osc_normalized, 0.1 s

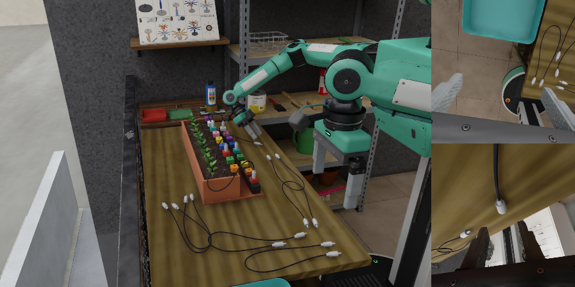R 434 -523 873, -49 47 -74, -68 -73 -1, 40. L 581 380 1201, 0 0 -100, 0 -100 0, 110. Base. Camera 902 882 1569, -17 -88 -45, -98 20 -2

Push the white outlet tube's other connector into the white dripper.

[0.000, 0.001, -0.003, 0.006, 0.008, 0.002, 0.27, 0.000, 0.000, 0.000, 0.000, 0.000, 0.000, -1.00, 0.000, 0.000, 0.000]
